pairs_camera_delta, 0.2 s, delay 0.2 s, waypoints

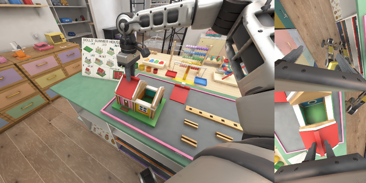R -32 -73 452, 1 75 67, -48 59 -65, 28. L -378 113 53, 0 74 67, 91 -28 32, 110. Base. Head -25 42. Camera 437, 0 -74 -67

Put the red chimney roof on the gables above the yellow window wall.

R: position x=+0 y=-7 z=-7 rotation rx=+0.0 ry=-0.1 rz=+0.2 | L: position x=+0 y=-1 z=+0 | base forward=+0 left=+0 turn_left=+0.0
